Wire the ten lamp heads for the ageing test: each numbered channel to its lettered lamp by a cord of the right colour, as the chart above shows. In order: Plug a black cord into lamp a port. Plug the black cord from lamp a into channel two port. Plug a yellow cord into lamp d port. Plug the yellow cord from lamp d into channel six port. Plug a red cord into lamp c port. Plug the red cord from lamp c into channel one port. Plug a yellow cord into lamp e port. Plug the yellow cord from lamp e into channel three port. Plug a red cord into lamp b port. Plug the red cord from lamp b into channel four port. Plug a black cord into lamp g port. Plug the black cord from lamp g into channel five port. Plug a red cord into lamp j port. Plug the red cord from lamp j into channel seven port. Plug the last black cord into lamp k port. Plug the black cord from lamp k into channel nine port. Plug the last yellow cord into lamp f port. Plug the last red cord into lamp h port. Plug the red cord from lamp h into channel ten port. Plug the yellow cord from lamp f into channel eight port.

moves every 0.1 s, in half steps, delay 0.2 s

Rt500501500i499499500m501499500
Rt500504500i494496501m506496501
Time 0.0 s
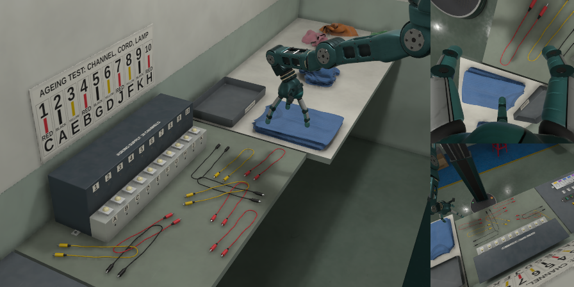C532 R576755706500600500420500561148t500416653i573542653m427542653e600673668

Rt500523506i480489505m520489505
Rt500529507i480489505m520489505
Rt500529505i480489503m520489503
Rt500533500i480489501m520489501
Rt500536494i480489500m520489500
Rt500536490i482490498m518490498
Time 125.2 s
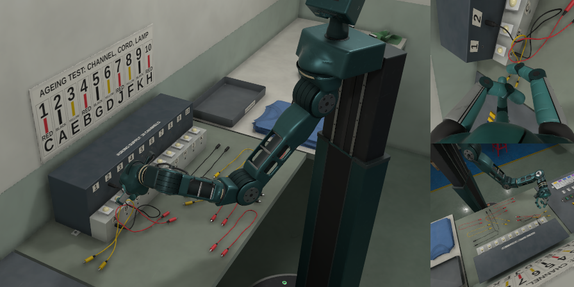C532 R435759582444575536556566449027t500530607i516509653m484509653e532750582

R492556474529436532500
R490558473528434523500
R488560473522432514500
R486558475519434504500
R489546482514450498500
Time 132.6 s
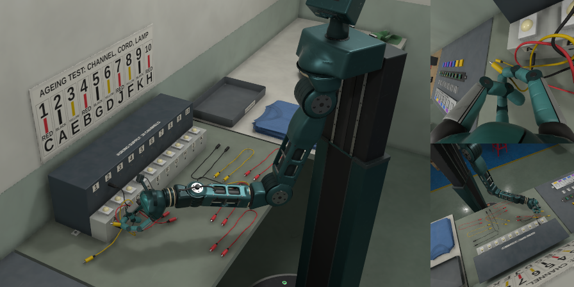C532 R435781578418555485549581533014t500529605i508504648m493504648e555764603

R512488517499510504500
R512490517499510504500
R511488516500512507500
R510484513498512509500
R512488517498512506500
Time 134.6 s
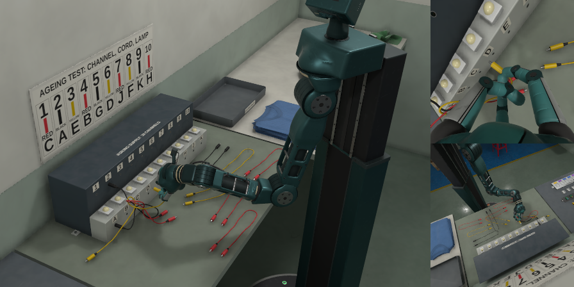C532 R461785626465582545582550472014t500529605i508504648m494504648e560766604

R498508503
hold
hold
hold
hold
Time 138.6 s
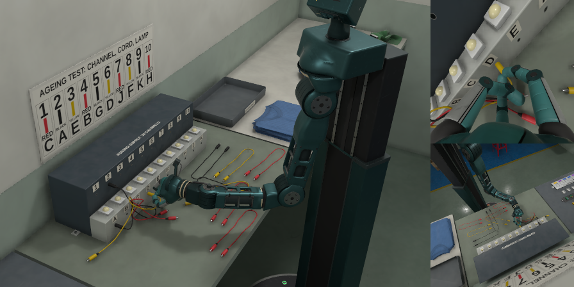C532 R455793630442563552567573487015t500529604i508505648m493504648e566767605

Rt500501502
R504498498
hold
hold
Rt500499498i504502499m497502500
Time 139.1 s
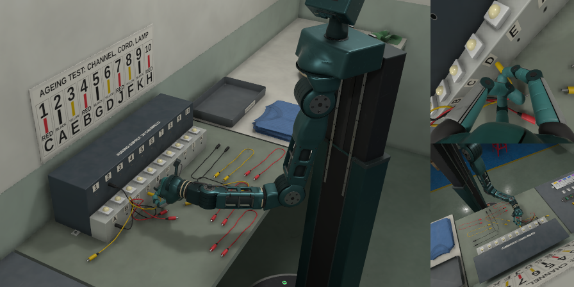C532 R455793630441562552567573488015t500530606i508505648m493504648e567767605

Ri508505499m492505499
hold
Ri510506501m490506501
Rt500500501i504502503m495503504
Rt500500502i500500504m499501504
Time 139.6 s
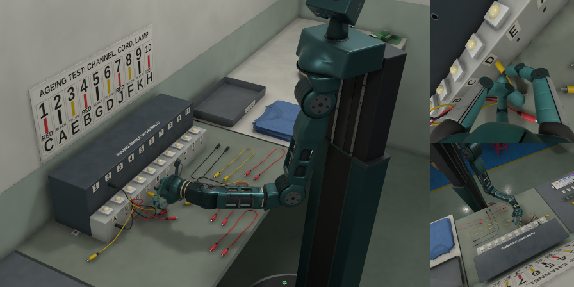C532 R456792630441562552567574488024t500529604i515508647m487508647e567767605

Ri497498503
Ri498499502m501499502
Ri499499501
hold
hold
R503484500
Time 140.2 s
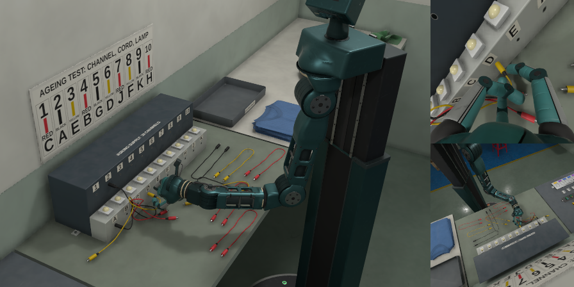C532 R456793630441562552567574488028t500529606i516509652m484509652e567767605

R504464498
R506438495
R506424495t500501500
R504430498
R500448500
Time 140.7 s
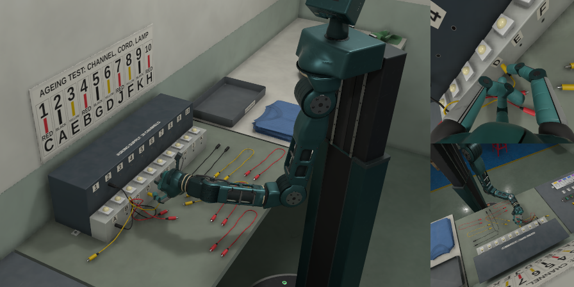C532 R457784629441562552567574488027t500529606i516509652m484509652e568767605

R500472500
R500490500
hold
hold
B501500501
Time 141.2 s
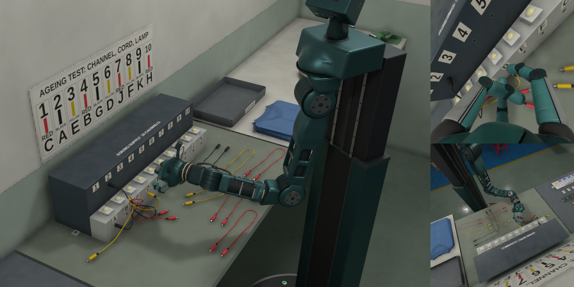C532 R457775629441562552567573488028t500530606i516509652m484509652e567767605

B507500510
B518500526
R498502496 B531501545
B541502559
R494502491 B545503566
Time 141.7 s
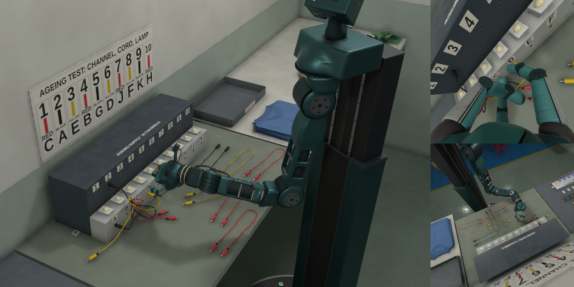C532 R452774618438562548567574492028t500530606i516509652m484509652e562767600

B545503565
B540502558
R503498502 B532501544
B519501527
R502498504
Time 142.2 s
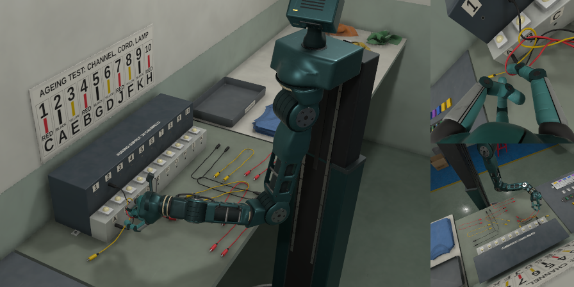C532 R438775576430562535568573505028t500530606i516509653m484509652e551767584

R502498507
hold
hold
hold
hold
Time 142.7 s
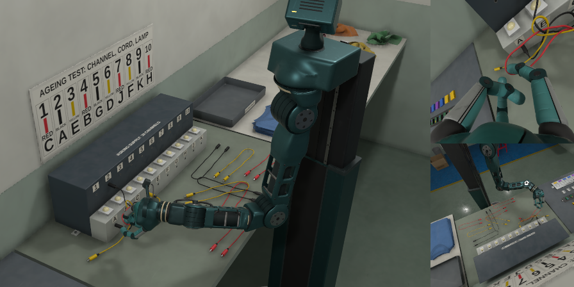C532 R437774571429562532567574507028t500530606i516509653m484509652e549767579

hold
hold
R502498501
hold
hold
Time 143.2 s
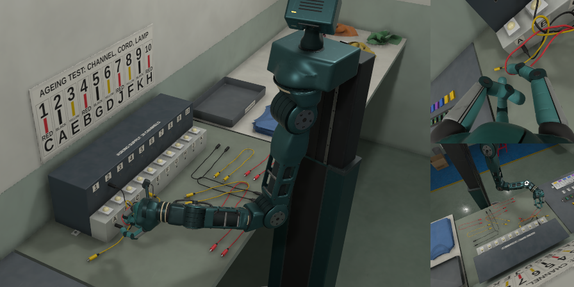C532 R437775571429562533567574507028t500530606i516509653m484509652e549767579

R499500502489502502500
R498498503475504504500
R497494508455508506500
R494492508438512509500
R493494510430514510500
